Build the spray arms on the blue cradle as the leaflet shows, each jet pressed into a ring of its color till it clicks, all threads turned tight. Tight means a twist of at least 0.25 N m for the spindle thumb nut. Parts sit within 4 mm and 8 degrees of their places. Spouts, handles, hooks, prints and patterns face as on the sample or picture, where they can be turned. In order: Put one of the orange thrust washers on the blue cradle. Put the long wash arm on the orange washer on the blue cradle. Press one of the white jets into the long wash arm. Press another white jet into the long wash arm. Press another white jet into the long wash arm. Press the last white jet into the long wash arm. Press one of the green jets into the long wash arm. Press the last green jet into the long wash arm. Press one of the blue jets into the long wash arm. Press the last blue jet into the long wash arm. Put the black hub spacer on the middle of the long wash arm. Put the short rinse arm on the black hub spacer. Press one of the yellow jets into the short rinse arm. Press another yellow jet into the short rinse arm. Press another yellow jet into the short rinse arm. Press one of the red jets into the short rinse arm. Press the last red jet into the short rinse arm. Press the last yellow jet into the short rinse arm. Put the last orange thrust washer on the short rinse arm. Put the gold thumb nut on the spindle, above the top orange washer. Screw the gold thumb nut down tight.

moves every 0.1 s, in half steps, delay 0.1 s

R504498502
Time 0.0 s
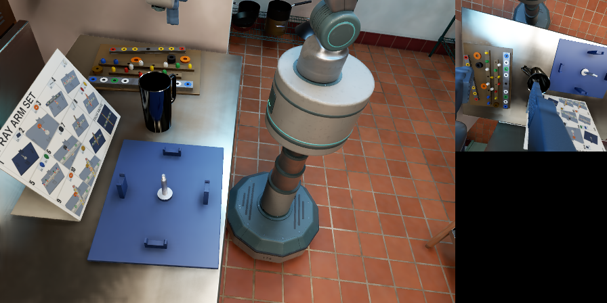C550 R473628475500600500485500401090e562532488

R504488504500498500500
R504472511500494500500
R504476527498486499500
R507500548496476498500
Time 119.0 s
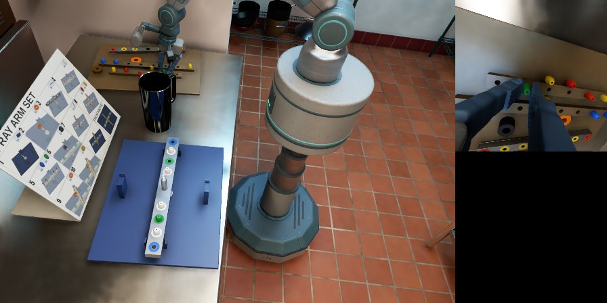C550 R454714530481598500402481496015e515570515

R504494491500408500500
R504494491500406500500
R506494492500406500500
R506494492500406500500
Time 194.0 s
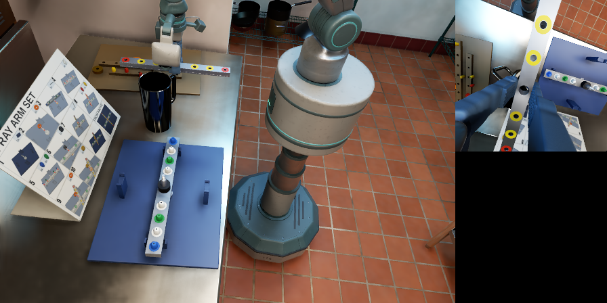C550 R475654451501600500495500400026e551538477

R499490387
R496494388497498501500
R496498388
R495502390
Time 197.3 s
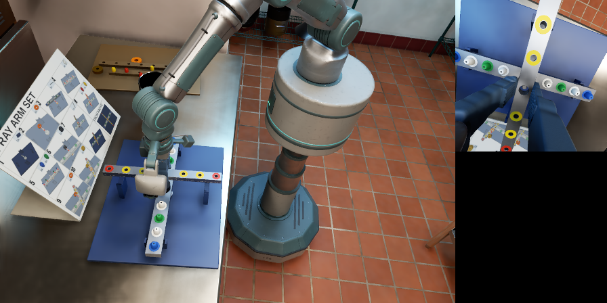C550 R472694384501600499497499400026e531573436

R504524502
R503522504
R503520504
R502516501
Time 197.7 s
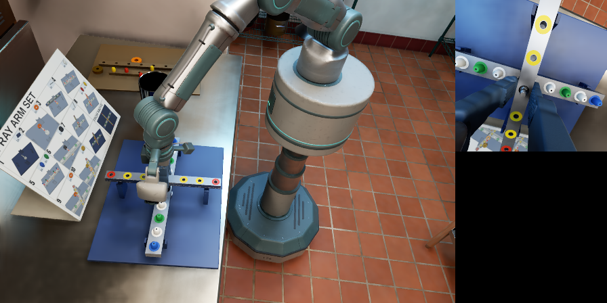C550 R472700384501600499497499400026e529577435

R502512501
R504506502
R504500502
hold
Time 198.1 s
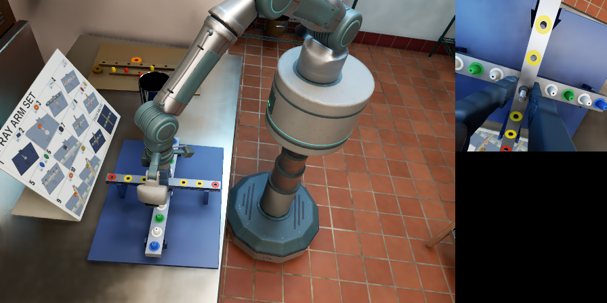C550 R472703384501600499497499400026e529579434

hold
R502498501500500500510
R502498501500500500508
hold
hold
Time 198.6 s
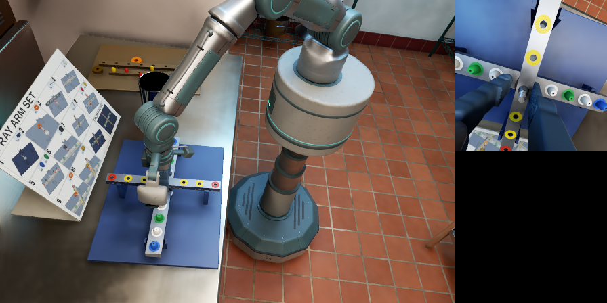C550 R472703384501600499497499400035e528579434

R503486504
R503468504
R503448504
R504436502
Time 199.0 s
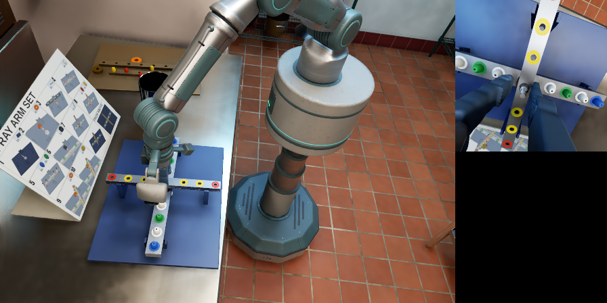C550 R472699384501600499497499400034e529577434

R507432517
R514434543
R521446573497500501500
R526466596
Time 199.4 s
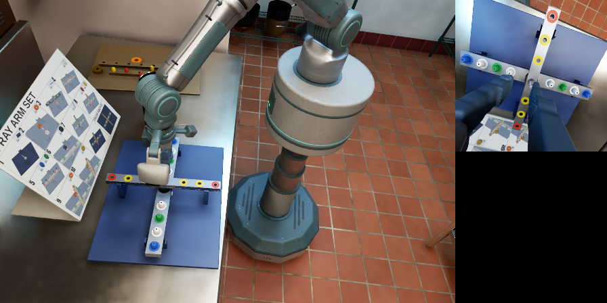C550 R474686390500600498497498400034e533568439

R527486606498498499500
R529498607498498499500
R529502607498500499500
R530504609498500499500
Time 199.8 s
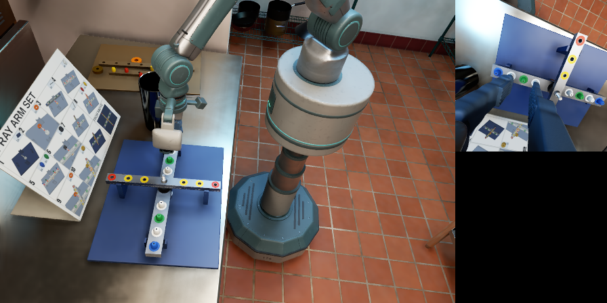C550 R479684412500600496498496400034e537555452

R528506608498498499500
R527508607497498501500
R524508608
R523508610498500499500
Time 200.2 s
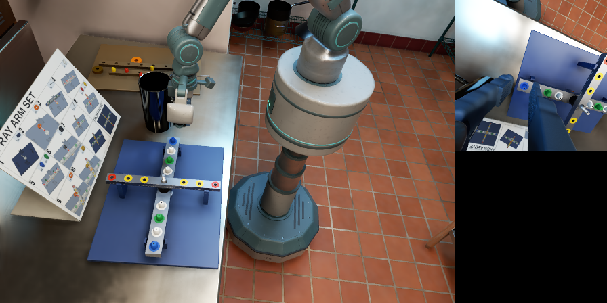C550 R484686434500600493499493400034e539548463

R521508609
R519510608498500499500
R515510608
R512512609499498502500
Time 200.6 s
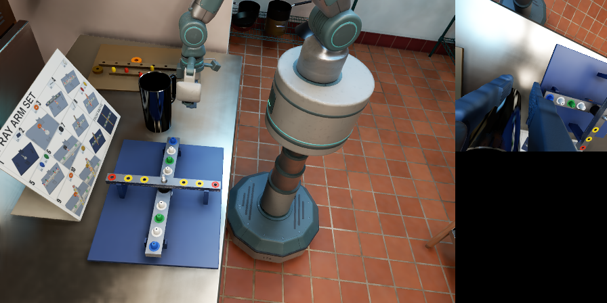C550 R488688457500600491499491400034e539545475

R510512610
R507510611498500499500
R501510610498500499500
R498512611498498499500
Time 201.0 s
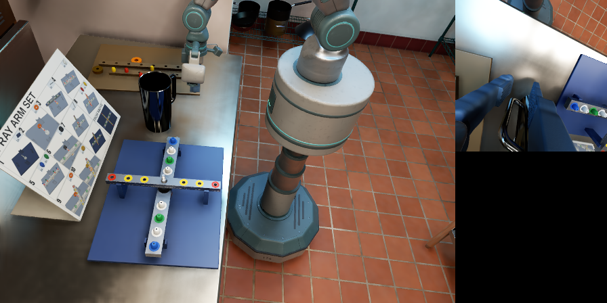C550 R489691480500599489500489401034e537544488

R496512610500498500488
R492510610500500500500
R488508608499500502500
R485510609497500501500
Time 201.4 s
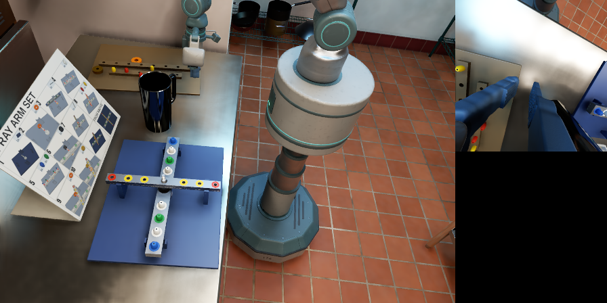C550 R487693504500599487501487401022e535547501

R485512609
R486514607500498500500
R486518603500498500500
R486524598
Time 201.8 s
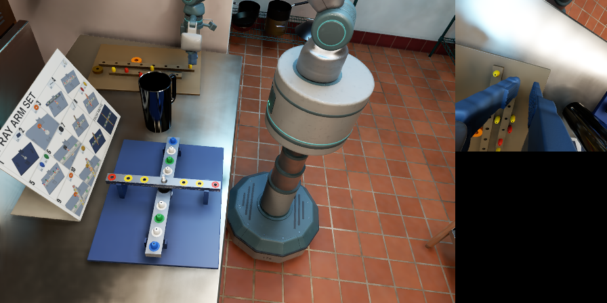C550 R484697526500599485502485401022e532552516

R488532581500500500500
R492540556
R496540530
R498532508502500501500
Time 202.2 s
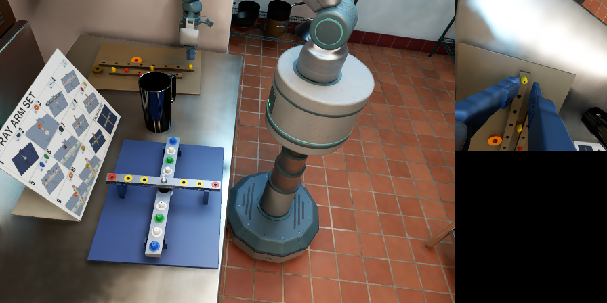C550 R482704542500599484502484401022e528560527

R501518498
hold
hold
hold
R501498498
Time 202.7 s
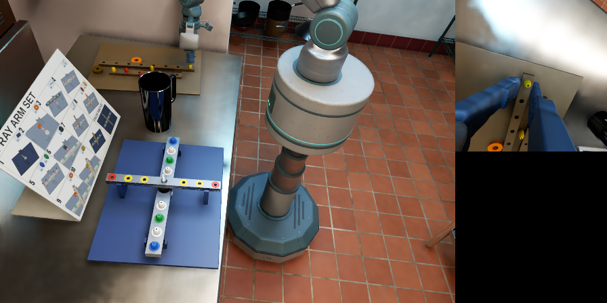C550 R481708543500599484502484401022e526563529

hold
R500500496
R501498494
hold
hold
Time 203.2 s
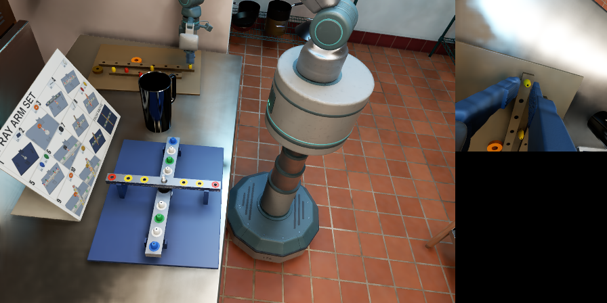C550 R481708542500599484502484401022e525563529

R501498498
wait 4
R502514492
R503530490
R502534492
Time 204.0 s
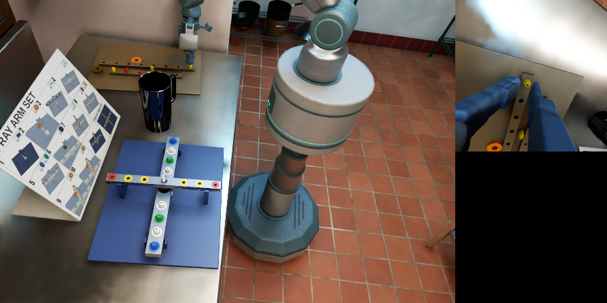C550 R481709542500599484502484401022e525564529

R500526500
R502512501
hold
hold
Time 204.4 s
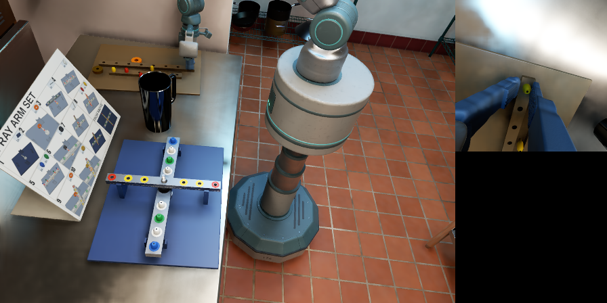C550 R481716542500599484502484401022e522568530

R502498496500498500488
R501498498
R501498498500500500500
hold
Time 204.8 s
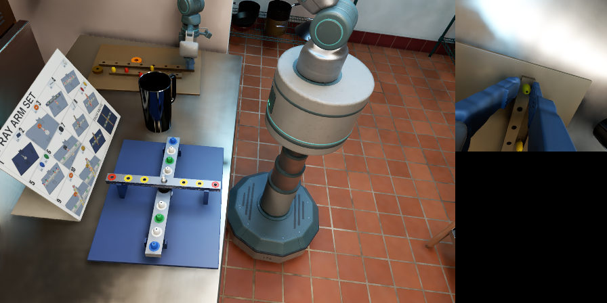C550 R481715542500599484503484401019e522568530

hold
hold
R503478499500500500496
R503458495
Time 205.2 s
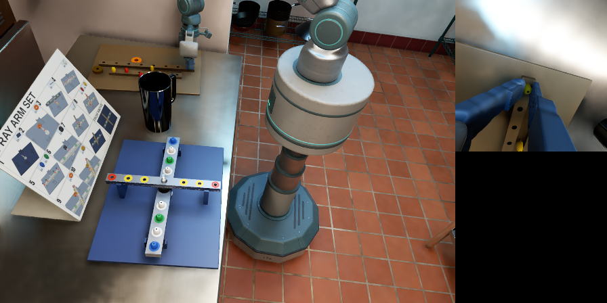C550 R481715542500599484502484401013e522568530

R507438472
R513434448
R517442421
R522458403
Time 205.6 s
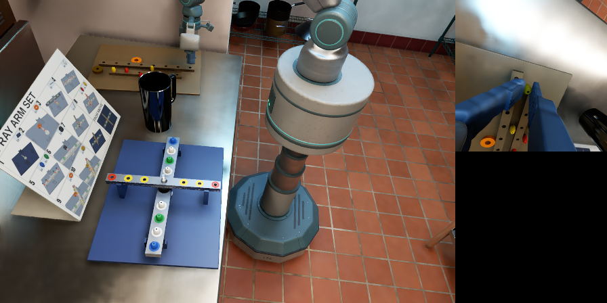C550 R483703535500599484502484401013e527560525

R524472395500502500500
R524480394
R523484393
R523486393
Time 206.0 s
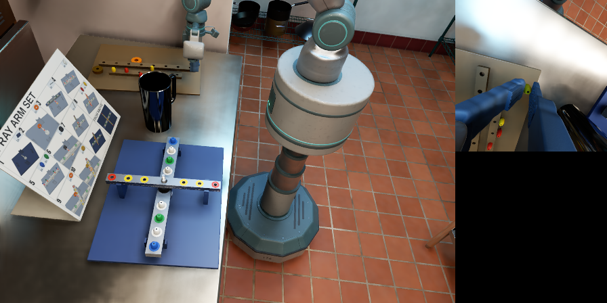C550 R487698513500599485501485401013e531551512

R520486394498502499500
R518486393
R516488392
R512488392
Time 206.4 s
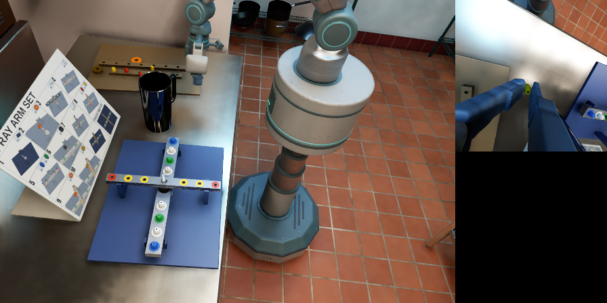C550 R491695490500599485500485401013e534547498

R510488391
R507488392497502501500
R503488392
R500488393
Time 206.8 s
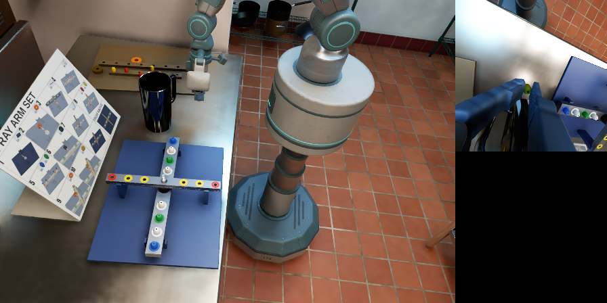C550 R493693467500599485499485401013e536545485

R500488393
R503488392
R503488392
R503486392497502501500
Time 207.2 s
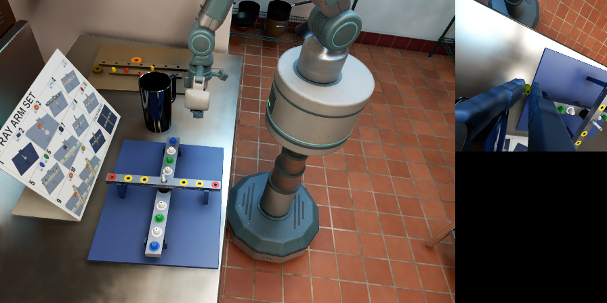C550 R494691444500599485499485401013e539546472

R503484392
R505484393
R507484394
R507484394498502499500
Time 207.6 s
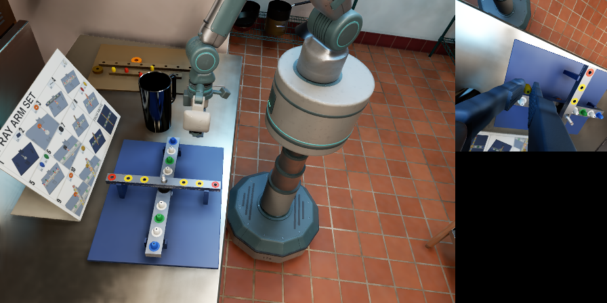C550 R494689421500599485498485401013e542547461

R507484394
R508490394
R509496397
R507504405
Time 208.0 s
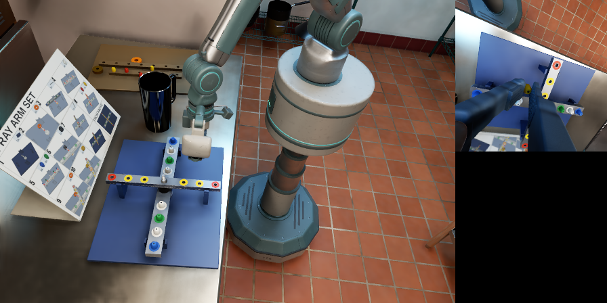C550 R496687398500599485497485401013e544551450

R506518429497502501500
R505530455
R504532479
R503524495
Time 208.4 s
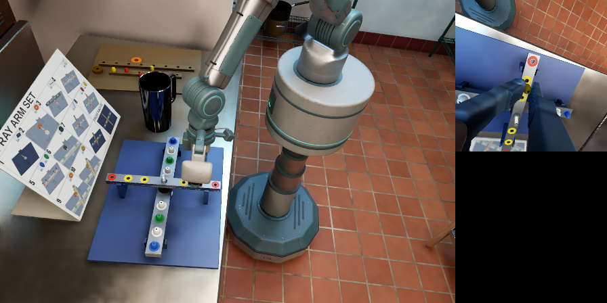C550 R497692385500599484497484401013e544557441

R504512502
hold
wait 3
R503496504
R504496506
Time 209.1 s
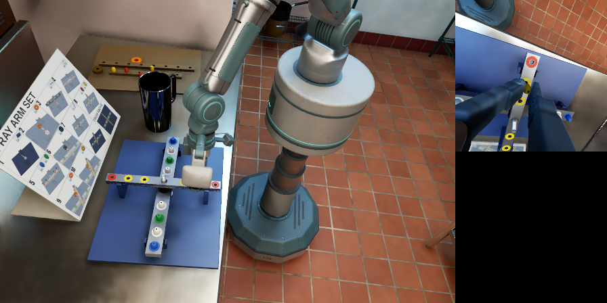C550 R497694384500599484497484401013e542559439

hold
hold
hold
hold
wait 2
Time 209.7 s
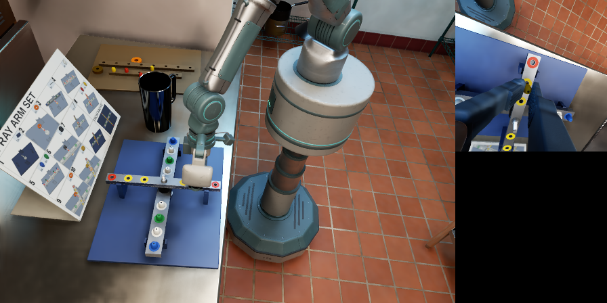C550 R497694385500599484497484401013e543559440

R503502499488500501500
R502504496479500503500
R500506500481500502500
R501504503493500501490
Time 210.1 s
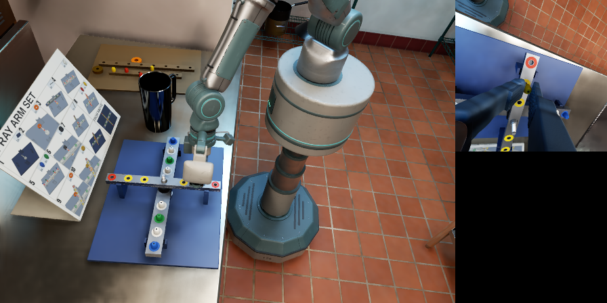C550 R497695384499597475497475403013e542558441

R502508501
R504508500
R504504502
hold
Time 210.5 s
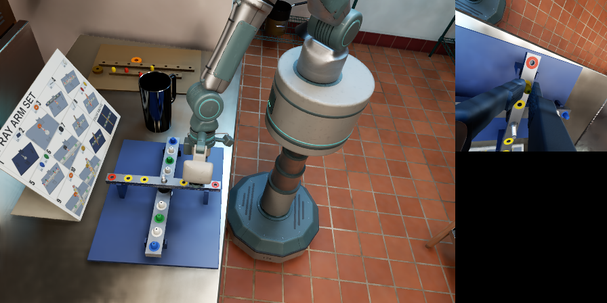C550 R497697384499596474497474404012e541559441

hold
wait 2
R502502501
R502510501
R502514501
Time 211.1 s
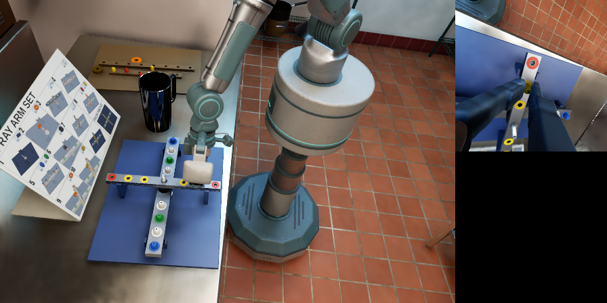C550 R497698384499596474497474404012e541560441

R502516501
R503522499
R503528499
hold
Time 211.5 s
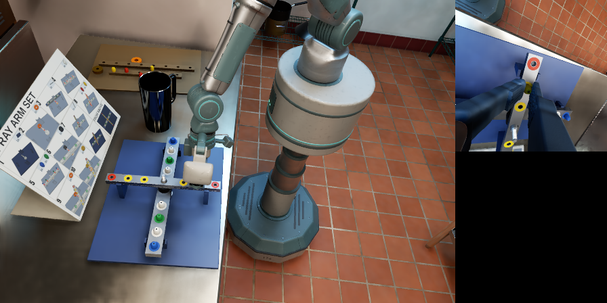C550 R497699384498596473497473404012e540561440

R503526499
R503514499
R502502501
R504496502
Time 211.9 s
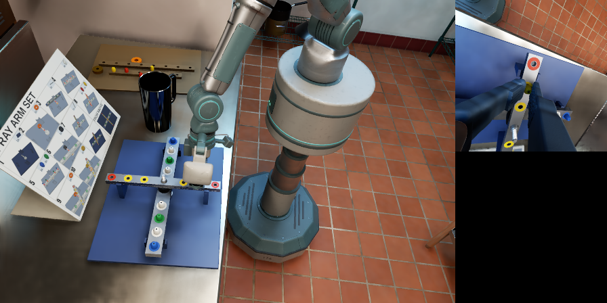C550 R497699384499596473497473404012e540561440

R504494502
hold
hold
R503494504
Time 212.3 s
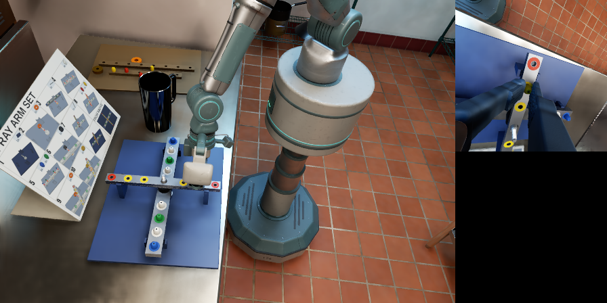C550 R497699384499596474497474404012e540560440

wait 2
R502496501
hold
R502498501
R504500502500500500510
hold
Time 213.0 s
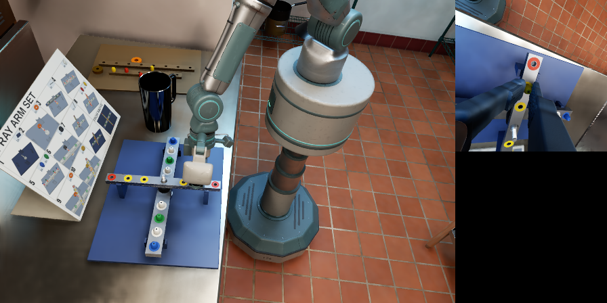C550 R497698384499596474497474404012e540560440

hold
hold
R501494503
R501478503
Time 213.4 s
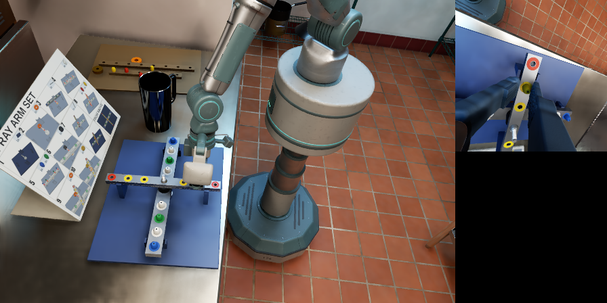C550 R497699384499596474497474404022e540560440

R501456503
R503430508500506500500
R501410516500512500500
R497402537502518501500
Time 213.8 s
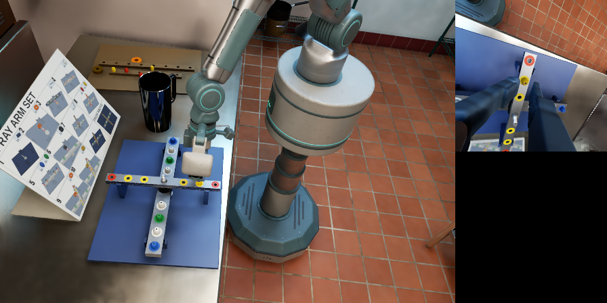C550 R497688385498596474494474404022e543555444

R494408557502524501500
R490424578503526499500
R487440592503524499500
R486460603503522499500
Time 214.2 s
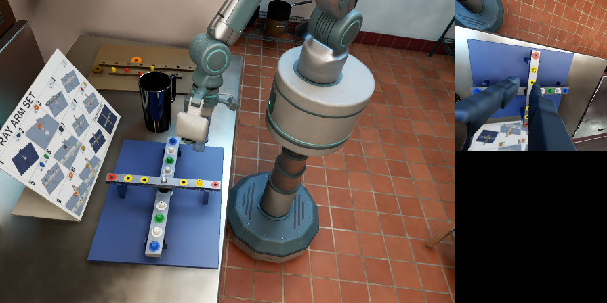C550 R495671398494597475478475406022e552544456

R486472607503522499500
R486482612503522499500
R486486612503520499500
R485490614503518499500
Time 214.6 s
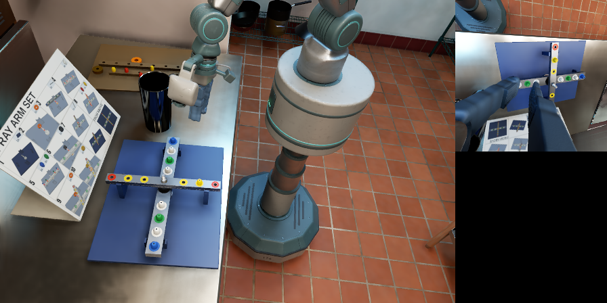C550 R491665420491597477463475410022e556537468

R485492614503516499500
R486496612
R486500612504500500500
R486504612505496498500
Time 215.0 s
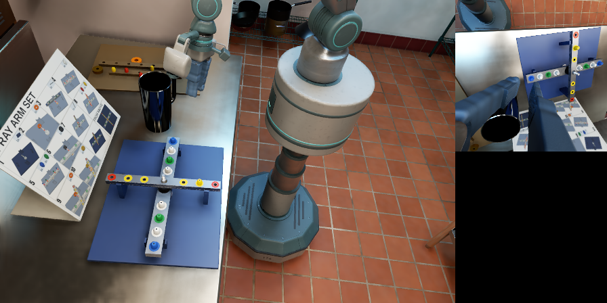C550 R488664444489597479455476414022e558534478

R485508614505496498500
R482510612504496500500
R476510611503496499500
R466510608504496497500
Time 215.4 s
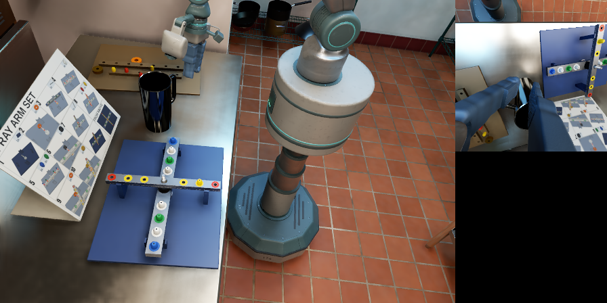C550 R484666467491598481458478412022e556534486

R457510604
R450508600
R444506597504502502500
R437506594
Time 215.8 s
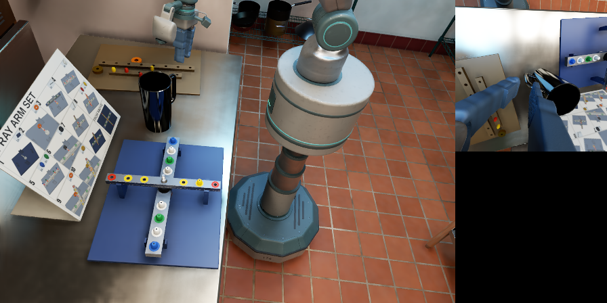C550 R474668488492598481458480411022e549537495

R434506587503502499500
R430512586503502499500
R432520582504504500500
R435538575
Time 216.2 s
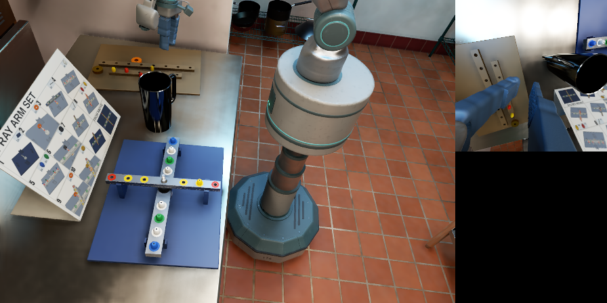C550 R460670507492598483457481412022e538544503

R442556567502504501500
R452578556502504501500
R463590542504504500500
R478598527504504500500
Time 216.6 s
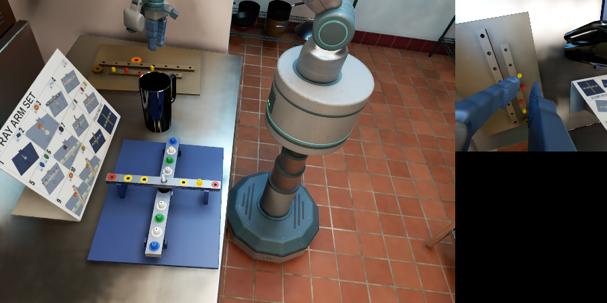C550 R448683521493598484454483413022e525557511

R488596514
R495584506
R499566502501502503500
R500546500
